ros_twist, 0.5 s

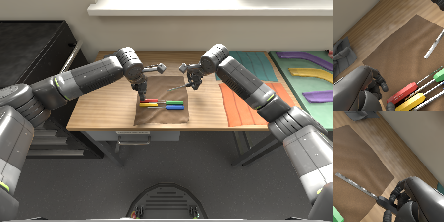R 588 -122 822, -12 -4 -99, 95 28 -13, 4, tips 18 34 106, 18 63 107, 6 45 63, -10 43 56, -22 41 51. L 531 102 816, -30 0 -96, -96 0 30, 12, tips 17 -28 107, 18 -66 108, 7 -44 72, -10 -42 62, -22 -39 57. Base. Head 0 52. Camera 102 -1 1336, 56 0 -83, 0 -100 0

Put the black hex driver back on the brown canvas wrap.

right_twist: {linear: {x: -0.072, y: 0.122, z: -0.005}, angular: {x: -0.04, y: 0.25, z: -0.43}}
right_gripper: {position: 0.000}
right_thumb: {thumb_x: 0.000, thumb_y: 0.000, thumb_z: 0.000}
right_index: {index_x: 0.000, index_y: 0.000, index_z: 0.000}
right_middle: {middle_x: 0.000, middle_y: 0.000, middle_z: 0.000}
right_ring: {ring_x: 0.000, ring_y: 0.000, ring_z: 0.000}
right_little: {little_x: 0.000, little_y: 0.000, little_z: 0.000}
left_twist: {linear: {x: -0.071, y: 0.070, z: 0.060}, angular: {x: -0.14, y: -0.48, z: 0.03}}
left_gripper: {position: 0.012}
left_thumb: {thumb_x: 0.000, thumb_y: 0.000, thumb_z: 0.000}
left_index: {index_x: 0.000, index_y: 0.000, index_z: 0.000}
left_middle: {middle_x: 0.000, middle_y: 0.001, middle_z: 0.002}
left_ring: {ring_x: 0.000, ring_y: 0.000, ring_z: 0.005}
left_little: {little_x: 0.000, little_y: 0.000, little_z: 0.002}
cmd_vel: {linear: {x: 0.000, y: 0.000}, angular: {z: 0.000}}
head: {pan: 0.00, tilt: 0.00}
